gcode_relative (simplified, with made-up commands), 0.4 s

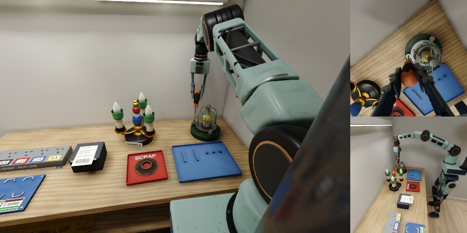R 710 -53 233, 0 0 -100, -36 -93 0, 31. Base. Camera -87 187 580, 85 -13 -51, -14 -99 2

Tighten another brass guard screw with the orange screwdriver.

G91 G1 X-2.4 Y-0.5 Z-0.2 A0.1 B-0.1 C-51.2 S0.3
